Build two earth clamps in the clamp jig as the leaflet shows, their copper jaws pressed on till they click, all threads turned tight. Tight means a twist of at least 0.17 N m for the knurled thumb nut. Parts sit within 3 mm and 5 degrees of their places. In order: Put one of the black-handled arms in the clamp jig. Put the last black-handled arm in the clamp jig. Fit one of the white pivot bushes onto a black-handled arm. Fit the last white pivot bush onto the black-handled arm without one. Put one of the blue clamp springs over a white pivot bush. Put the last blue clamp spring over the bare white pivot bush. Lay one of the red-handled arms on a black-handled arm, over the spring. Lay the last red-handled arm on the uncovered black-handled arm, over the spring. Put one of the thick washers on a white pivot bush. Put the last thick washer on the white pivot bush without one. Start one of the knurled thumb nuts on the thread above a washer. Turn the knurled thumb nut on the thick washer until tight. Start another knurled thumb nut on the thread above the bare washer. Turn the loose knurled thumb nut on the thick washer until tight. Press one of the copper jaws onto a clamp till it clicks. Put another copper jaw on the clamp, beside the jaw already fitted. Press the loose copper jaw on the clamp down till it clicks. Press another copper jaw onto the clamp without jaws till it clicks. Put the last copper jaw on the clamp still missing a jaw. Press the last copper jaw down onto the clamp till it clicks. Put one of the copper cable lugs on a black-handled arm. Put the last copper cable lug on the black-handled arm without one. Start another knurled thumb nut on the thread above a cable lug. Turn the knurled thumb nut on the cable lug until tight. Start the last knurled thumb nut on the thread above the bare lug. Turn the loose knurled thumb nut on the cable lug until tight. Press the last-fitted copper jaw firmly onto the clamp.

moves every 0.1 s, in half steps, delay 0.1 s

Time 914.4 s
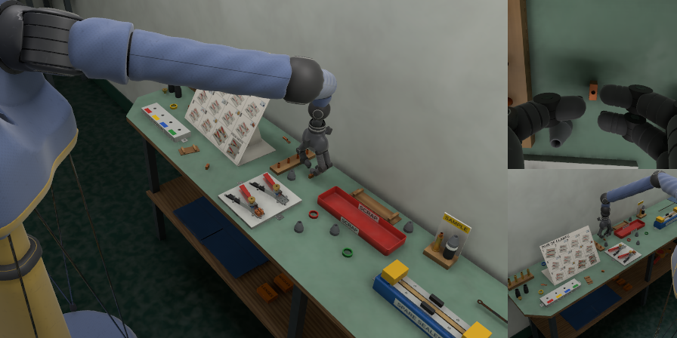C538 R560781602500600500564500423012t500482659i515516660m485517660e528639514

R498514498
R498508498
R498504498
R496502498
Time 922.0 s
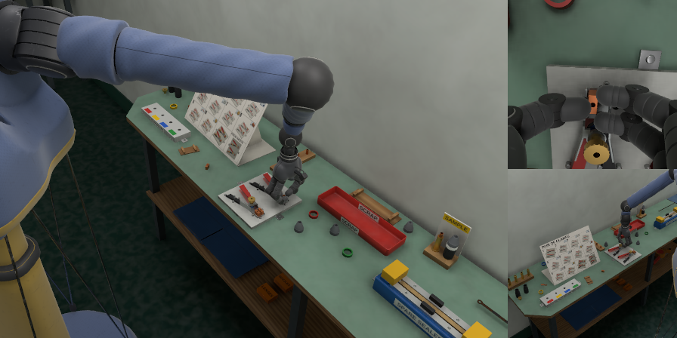C538 R533782565500600500421500438003t500487657i515513658m485513659e531624483

R496502498
R496496498500500500500
R496494498t500516489i500486492m500485492
R496494498t500505496i500495497m500495497
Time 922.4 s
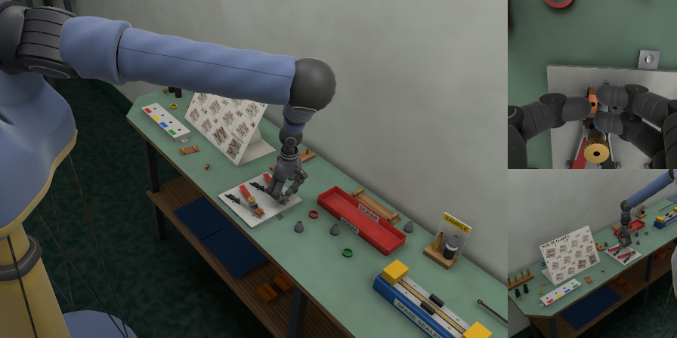C538 R533782565500600500421499438002t500488658i515512660m485512660e531624483

Rt500499499i500501499m500501499
Rt500497499i500502499m500502499
Ri500503499m500503499
Rt500497500i500502500m500503500
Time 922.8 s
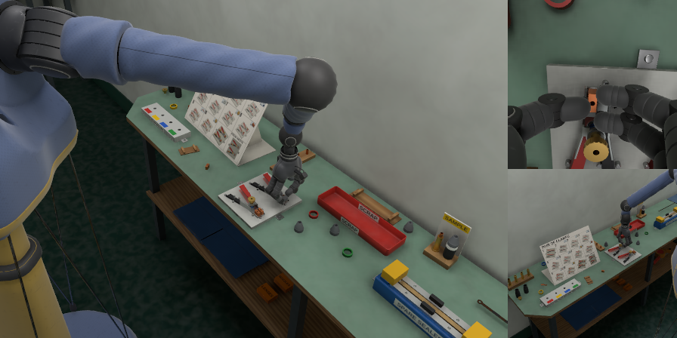C538 R533781565500600500421499438006t500485657i515514659m485514659e531623482

Rt500498501i500502501
Rt500498501m500501501
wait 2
R498488498
R498476498
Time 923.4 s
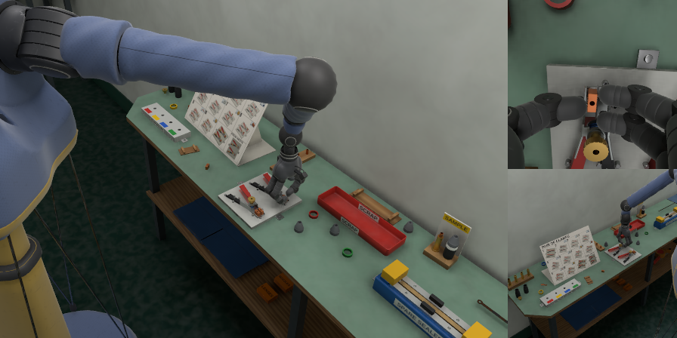C538 R533781565500600500421499438010t500483658i515515660m485516660e531623482

R498456500
R494440502500496500500
R478432509500484500500
R461432521500468500500t500499500i500501500m500501500
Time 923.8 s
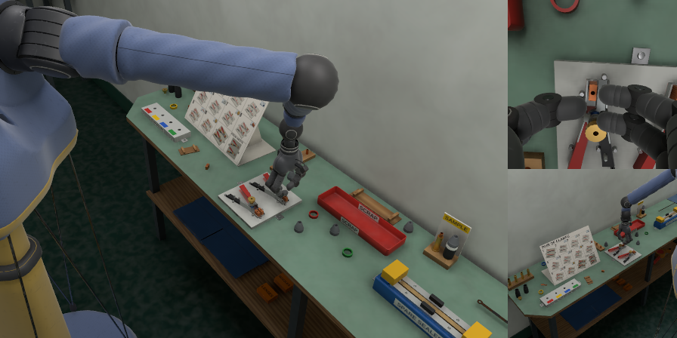C538 R532771565500600500423500436010t500483658i515515660m485516660e531618478

R439448534500450500500
R423468545498436500500
R410484551498424502500
R402492557500418502500
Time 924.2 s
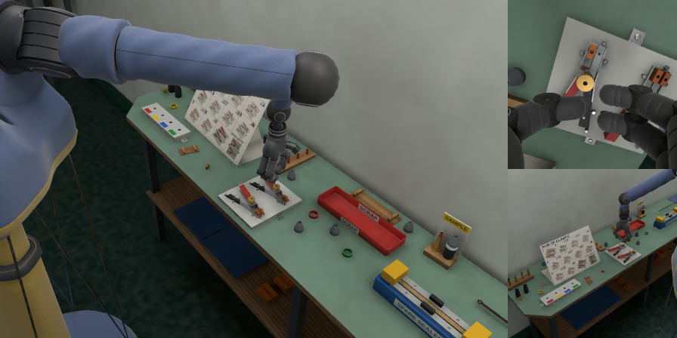C538 R518761574500600500456500410012t500482658i515516660m485516660e531621483

R400496557500418500500
R400498555500416500500e498538570
R398498555500416500500
R400496557500416500500
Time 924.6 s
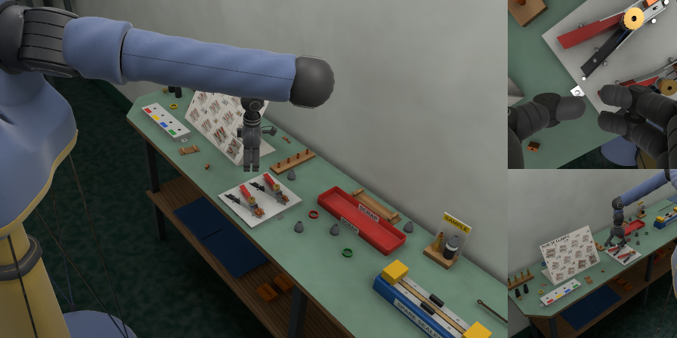C538 R499761585500600500511500401012t500482658i515516660m485517660e531627493

R400502555500418500500
R402506555500418500500
R406510551500422500500
R416514547500430500500
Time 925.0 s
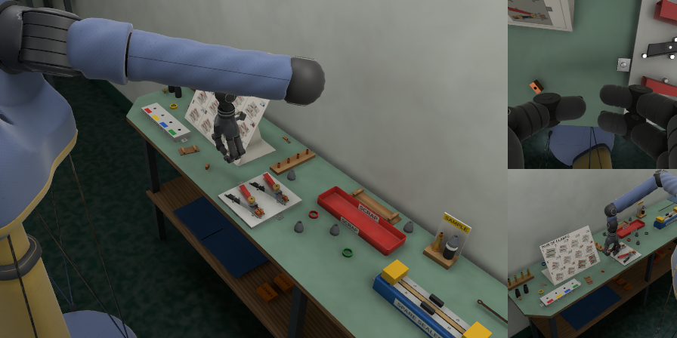C538 R477762598500600500569500427012t500482658i515516660m485517660e529637512

R429518538500442500500
R447518528500454500500e484522551
R463512517500470500500
R476504511500482500500
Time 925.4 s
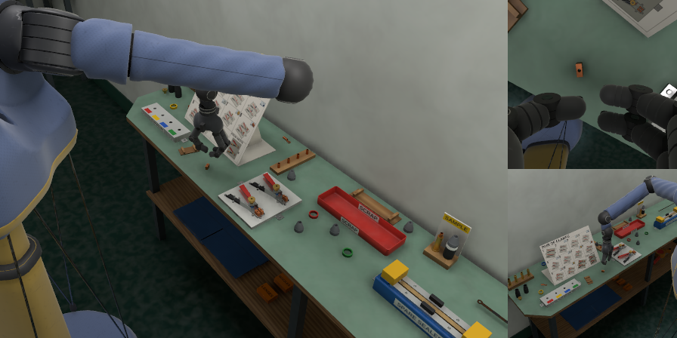C538 R461767607500600500595500469012t500482658i515516660m485517660e523645529

R488502504
hold
hold
R498496498
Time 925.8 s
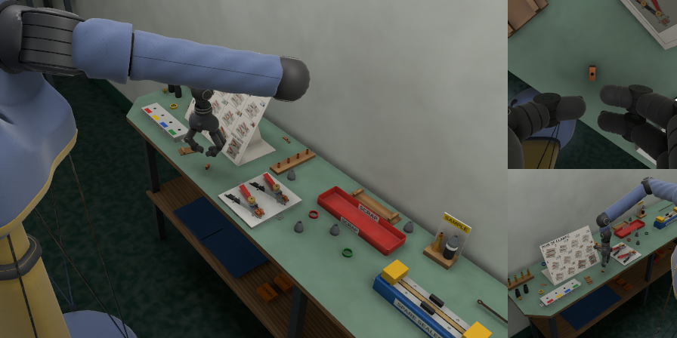C538 R459767609500600500596500474012t500482658i515516660m485517660e523646530

R498498498
R498504500
R498514502
R500528508
R500542510
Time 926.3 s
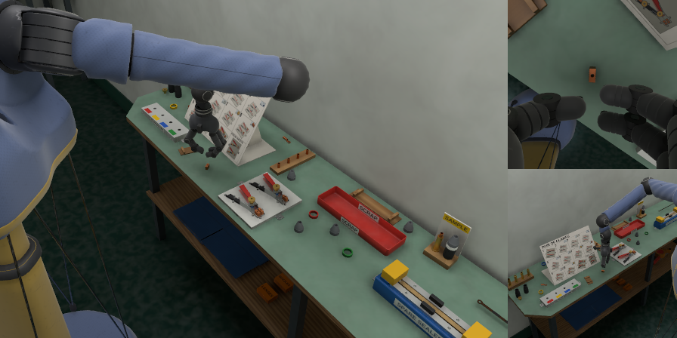C538 R459770609500600500596500474012t500482658i515516660m485517660e522648531

R500548510502498500500
R500546508
R500536504502500500500
R498526500
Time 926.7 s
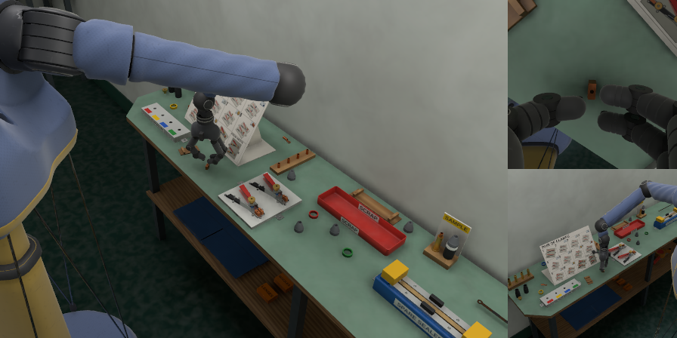C538 R460781612500600500597500475012t500482658i515516660m485517660e520653533

R496516500
R496510498
R498504498
R498502498
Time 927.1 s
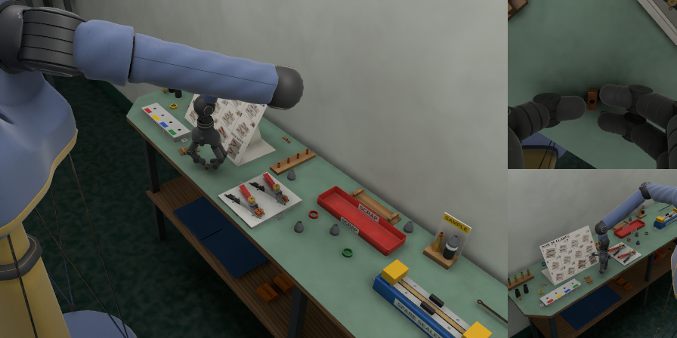C538 R460785612500600500597500474012t500482658i515516660m485517660e520654533

hold
hold
hold
Rt500505500i500496500m500495500
hold
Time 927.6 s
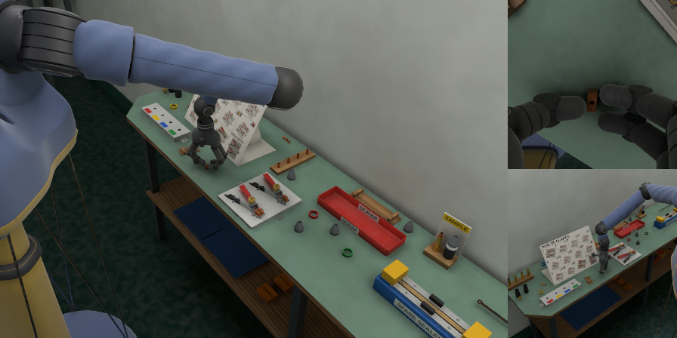C538 R460785612500600500597500474011t500483658i515516660m485516660e520654533

Rt500505500i500496500m500495500
Rt500504500i500496500m500495500
Rt500503500i500496500m500495500
Rt500499499i500501500m500499499
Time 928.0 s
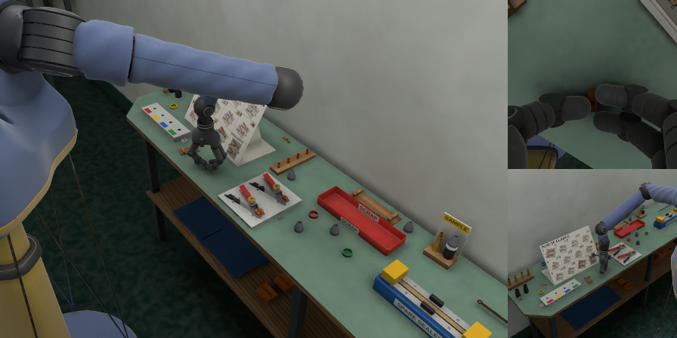C538 R460785612500600500597500474003t500487659i515512660m485512661e520654533

Rt500501498i500499499m500498498
Rt500503497i500498498m500497497
Rt500505497i500497498
Rm500496498
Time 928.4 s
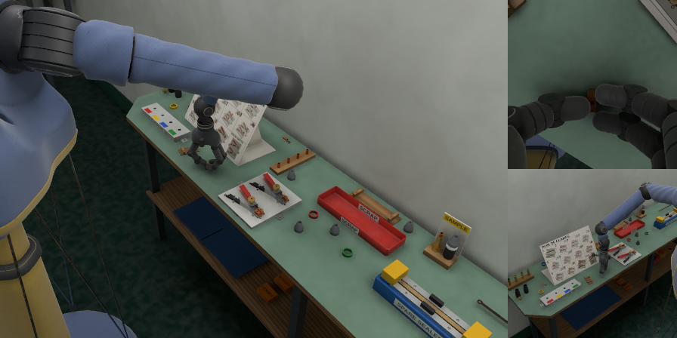C538 R460785612500600500597500474003t500486658i515512660m485511660e520654533

hold
hold
R498486500
R498474500
R502454496500504500500
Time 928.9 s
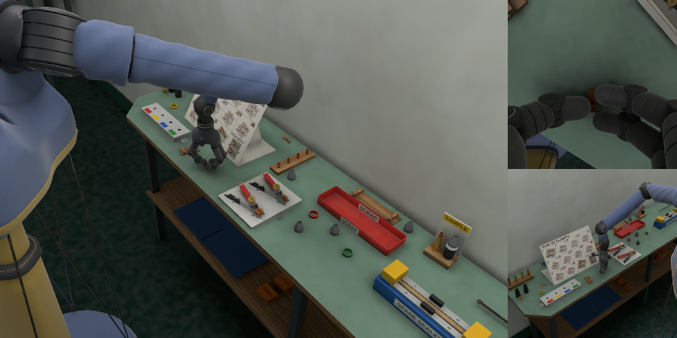C538 R460783612500600501597500474003t500486658i515512660m485511660e520653533

R508438490500510500500
R527430477500528500500
R549430462498546500500
R570430450498564500500
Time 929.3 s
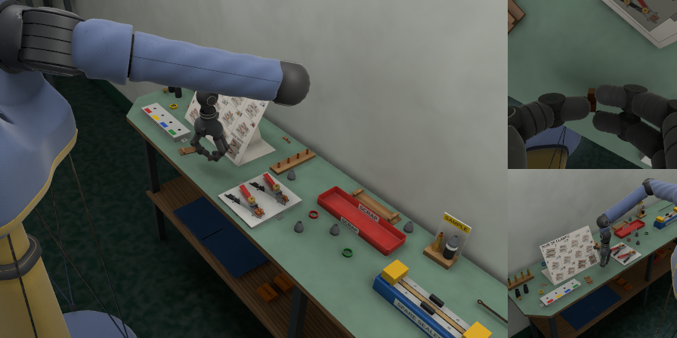C538 R466769607500600501589500455003t500486658i515512660m485511660e525645524

R582428441498576500500e531434411
R586430439500580500500e527430405
R588434437500582500500
R592454433498584500500
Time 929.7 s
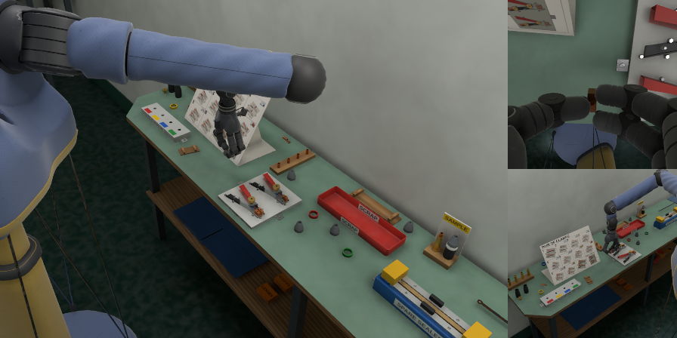C538 R486754594500600501547501412003t500486658i515512660m485511660e530630503

R594478431498586500500
R596504433500586500500
R596524433500588500500
R594540431500586500500
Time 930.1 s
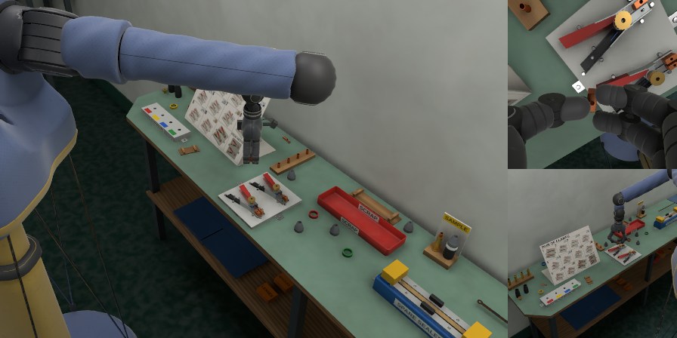C538 R505754581499600500491500400003t500486658i515512660m485511660e531623488

R594550433500584500500
R584548439500576498500
R570546448500566498500
R547550462500546498500
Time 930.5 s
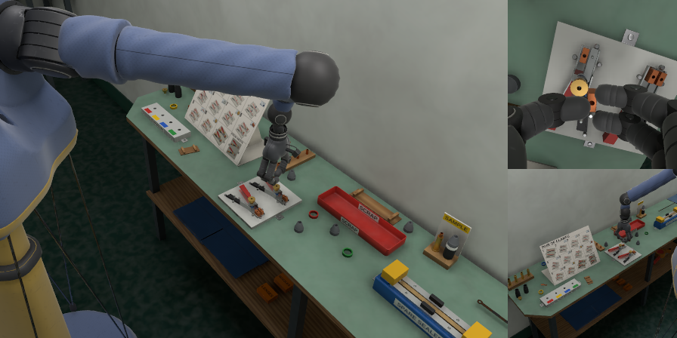C538 R527766566499600500430499428003t500486658i515512660m485511660e531617477

R527552477500526498500
R510540492500512498500
R500524496
R496510498
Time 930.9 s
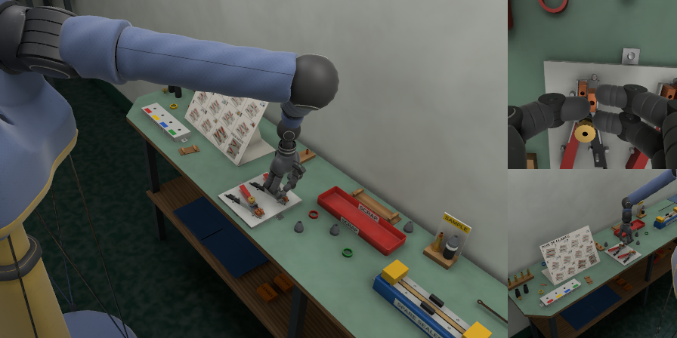C538 R531775563499600499421499438003t500486658i515512660m485511660e531620479

hold
hold
R498496498502500500500
hold
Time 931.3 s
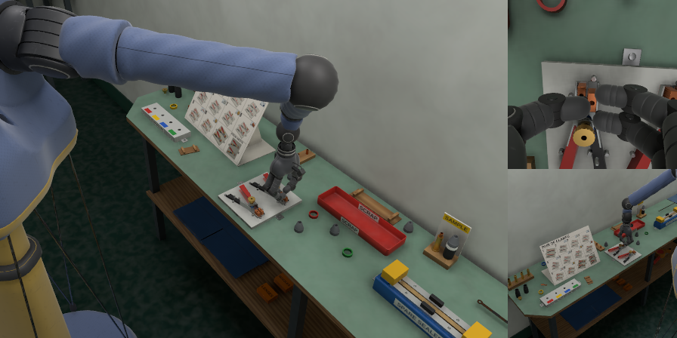C538 R531776563500600500422500438003t500486658i515512660m485511660e531620479

hold
hold
hold
R496500500
R496504500
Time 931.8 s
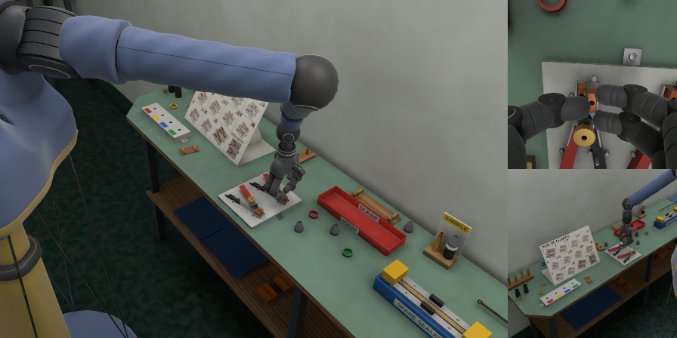C538 R531777563500600500422500438003t500486658i515512660m485511660e531620479

R496504500
R498504500
R498502498
R498500498
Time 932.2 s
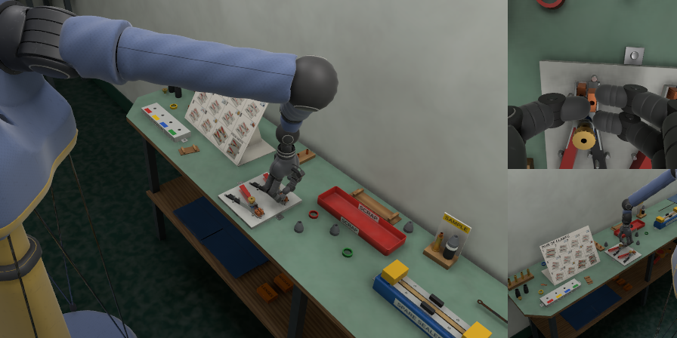C538 R530779563499600500422500438003t500486658i515512660m485511660e531621480

hold
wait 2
R498496498500498500500
hold
R498498498
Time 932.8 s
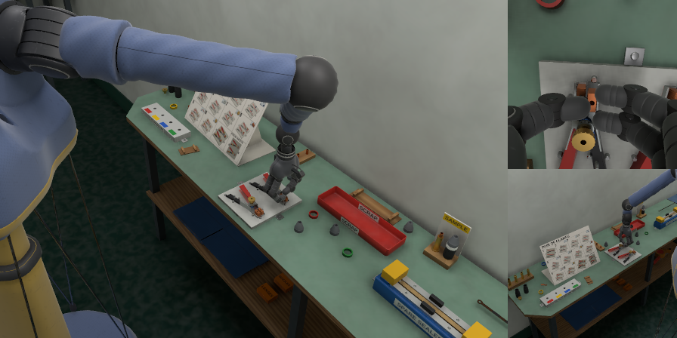C538 R530779563499600500422500437003t500486658i515512660m485511660e531621480

R498502498
R498504498
R496504500
R496504500
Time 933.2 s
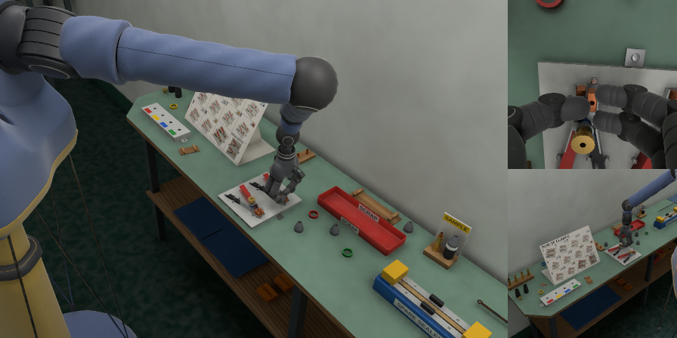C538 R531780563499600500422500437003t500486658i515512660m485511660e531622480

hold
hold
hold
Rt500504498
R498498498t500502499i500498499m500498499
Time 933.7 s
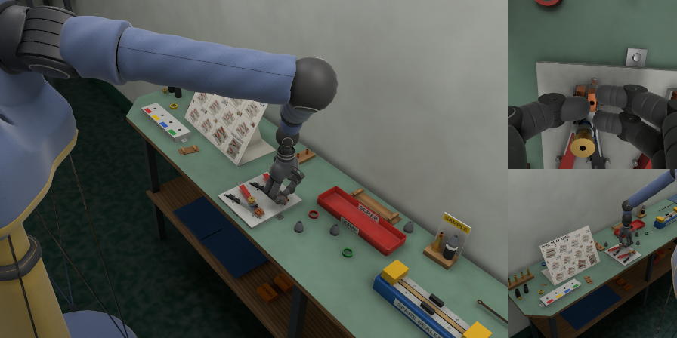C538 R530781563499600500422500437003t500486658i515512660m485511660e531622481

Rt500499500i500501500m500501500
Rt500498500i500502500m500502500
Rt500497500i500503500m500503500
Rm500504500
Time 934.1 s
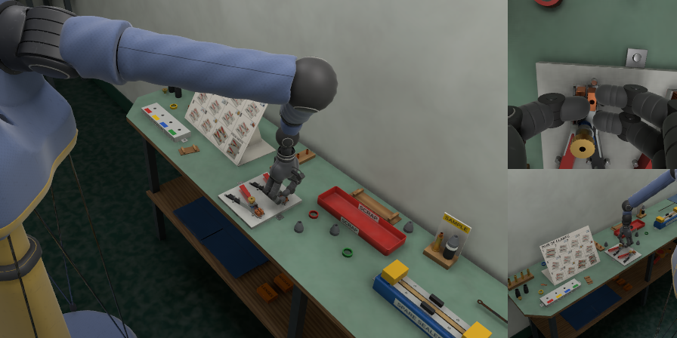C538 R530781563499600500422500437005t500485658i515513659m485512660e531622481

Ri500502500
hold
hold
hold
R500488500
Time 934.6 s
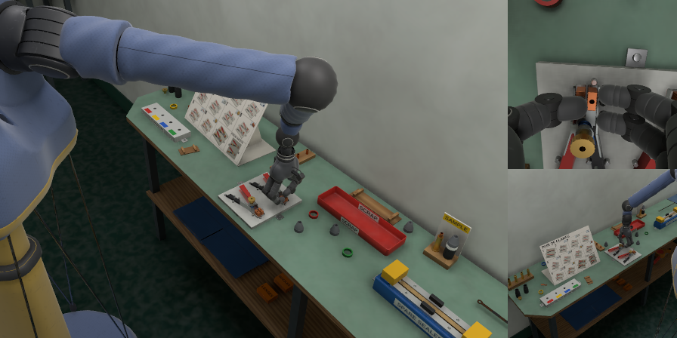C538 R530781563499600500422500437010t500483658i515515660m485516660e531622481

R502484498
R512486496
R522494495
R522502497
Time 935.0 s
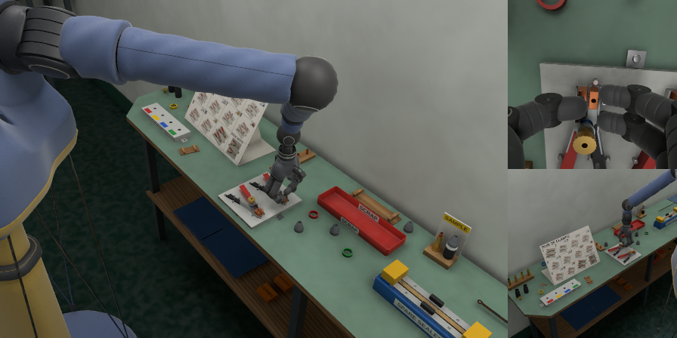C538 R532779563499600500422500437010t500483658i515515660m485516660e531621480

R514508498
R506510496
R498512496
R496512498
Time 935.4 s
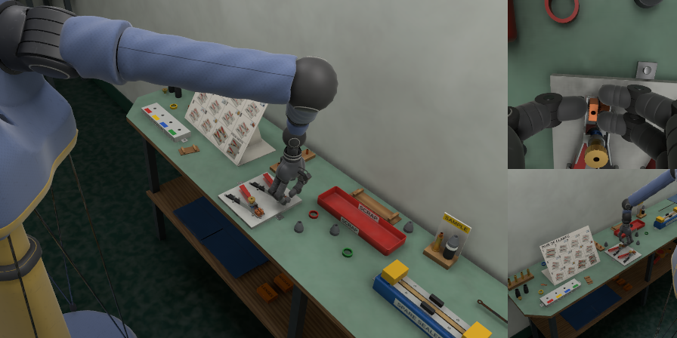C538 R536781563499600500422499437009t500483658i515515660m485516660e531622480

R496516498
R498520498m500502503
R498522498m500503505
R498524498m500504507
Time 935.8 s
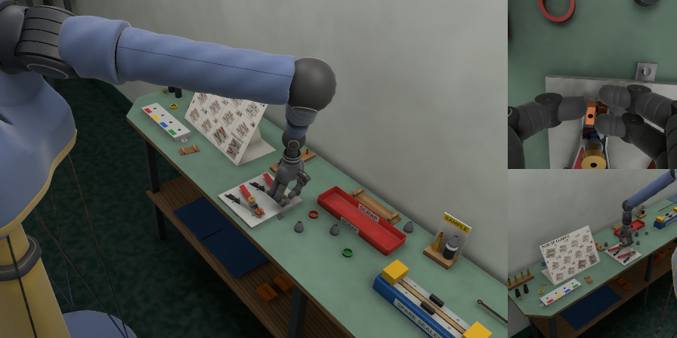C538 R535782562499600500422499437008t500483658i515515660m485513655e531623481

R500524500m500504509
R500524500m500505510
Rm500505512
Rm500506513
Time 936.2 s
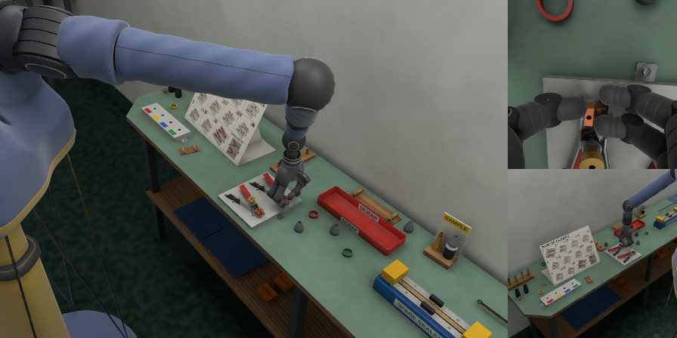C538 R535783562498600501422499437008t500483658i515515660m485512653e531623481

Rt500500501m500507514
Rm500508515
Rm500510516
R500528500m500512517
R500532500
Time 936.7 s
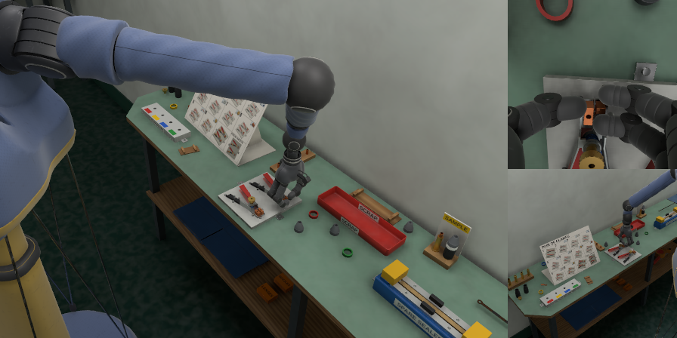C538 R535783562498600501422499437008t500483659i515515660m485512654e531623481

hold
hold
R502526502t500501499m500513516
R502518502m500514516
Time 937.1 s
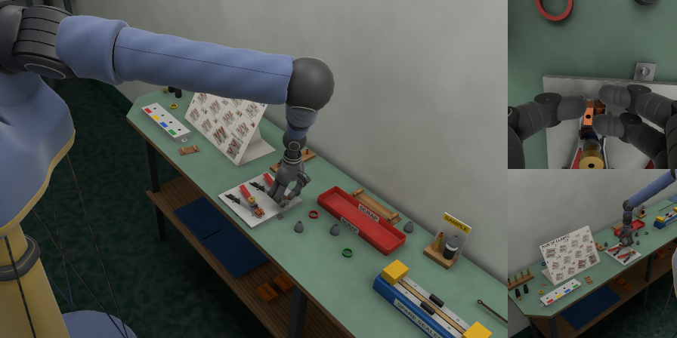C538 R535782562497600501422499437008t500483659i515515660m485512656e531623481

R502510502
R500502502m500513514
R498492500m500512512
R496484498
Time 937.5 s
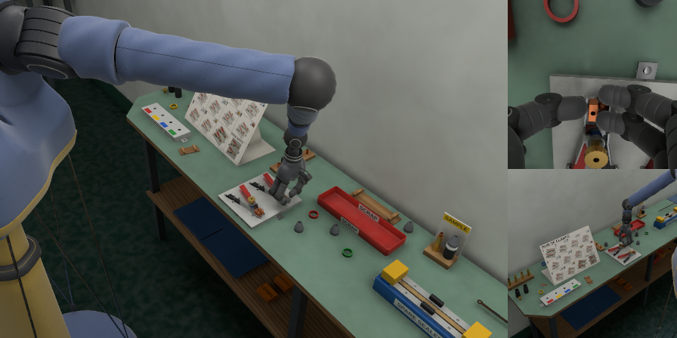C538 R536780563498600501422499437010t500483658i515515660m485515664e531622480

R494480496m500511506
R494480496m500509503
R496486498m500502497
Rm500493492
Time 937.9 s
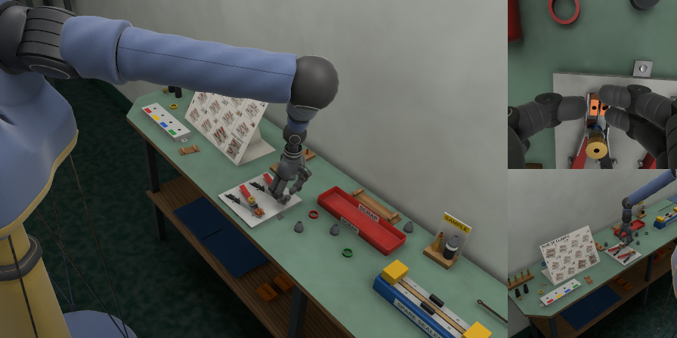C538 R536777563499600500422499437014t500483658i515515660m485525669e531620479

Rm500491492
Rm500493494
R498496498
R498488498
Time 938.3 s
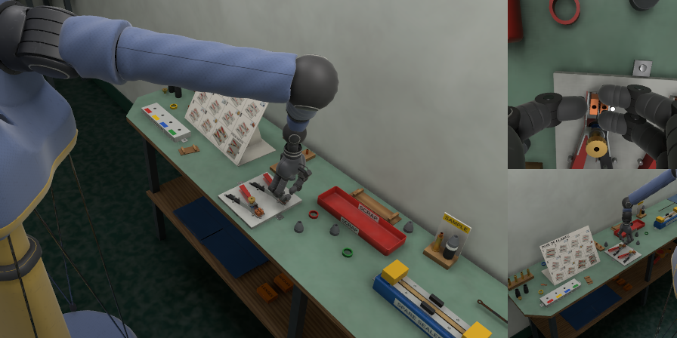C538 R536777563499600500422500437010t500483658i515515660m485517661e531620479

R498478498
R496460498
R496442498
R498422498
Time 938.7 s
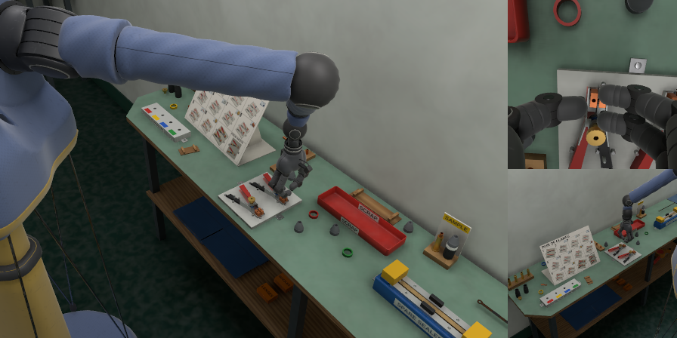C538 R536769562500600500422500437010t500483658i515515660m485516660e531616475

R498404500t500495501i500505501m500504500
R498390500t500492501i500509501m500508500
R498384500t500492500i500508500e495470466
R498386498e493476468
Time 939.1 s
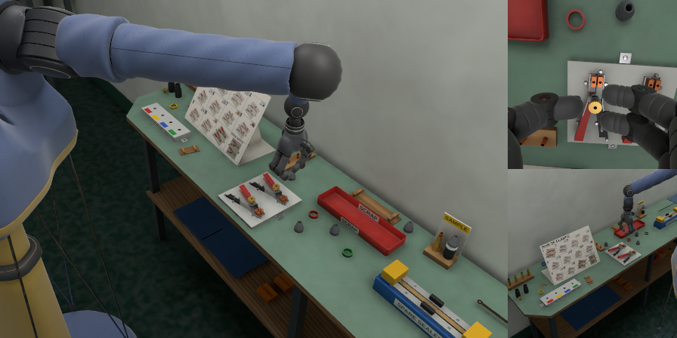C538 R536749563500600501422500437020t500478659i515521660m485521660e530609469

R498396498e493480474
R496416500e495486484
R496436500e498496488
R498456500e498498498
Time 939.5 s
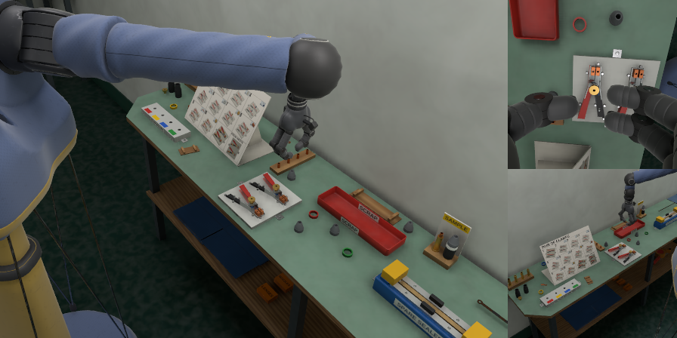C538 R536729562500600501422500437027t500475658i515524660m485524660e528603462

R498472500e500498500
R496486498
hold
hold
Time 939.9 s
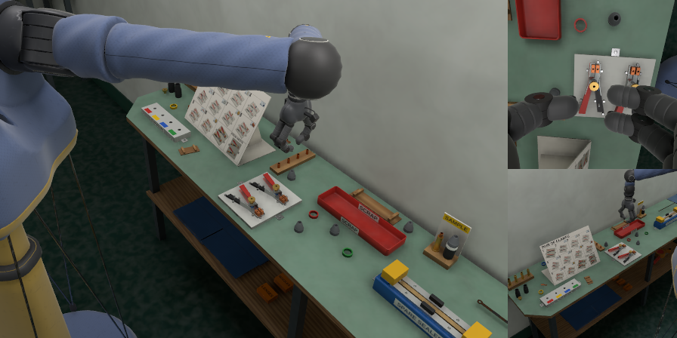C538 R536724563499600500422500437027t500475658i515524660m485524660e527602460

R498498498
hold
B503502498
B509507495
B515512492
B522517490
